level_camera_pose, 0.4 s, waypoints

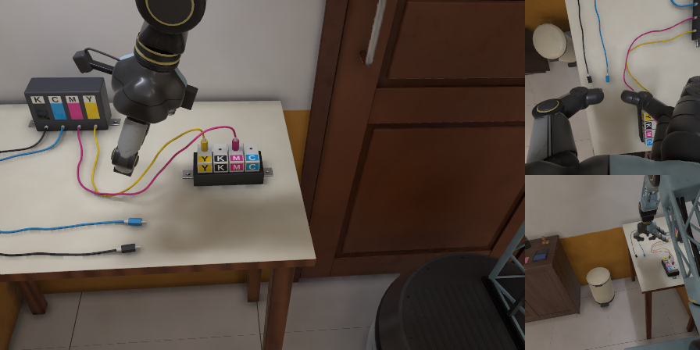R -182 480 565, -31 95 2, 7 1 100, 26, tips 0 -26 158, 30 123 159, 0 24 160, -30 125 157. Base. Camera 634, 3 67 74, 100 -5 0
R455620391469595502507501600026t500500500i500500500m500500500r500500500 B500500500

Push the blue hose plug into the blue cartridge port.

R450632387500600503510497599027t500499500i500503498m500501500r500499500 B499500500
